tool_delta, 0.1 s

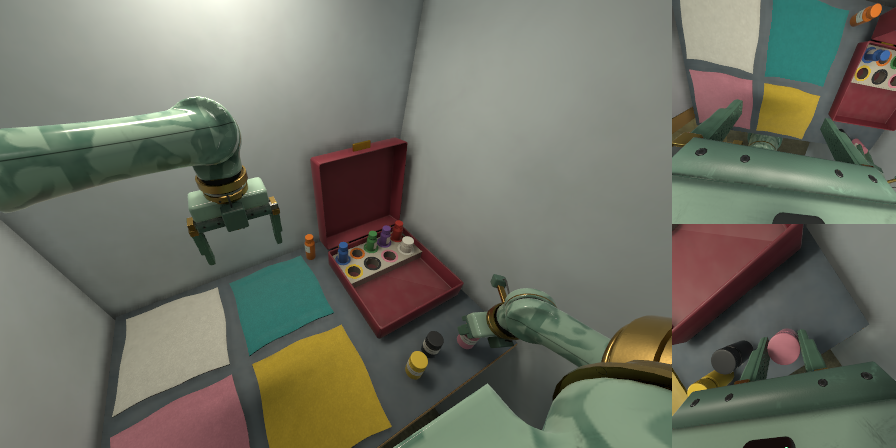R 336 616 303, -4 94 34, 100 1 8, 39. L -165 342 325, 0 100 0, 90 0 43, 110. Camera 697, 0 66 75, 100 0 0

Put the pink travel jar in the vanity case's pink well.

R511499476500500500495 L500500500
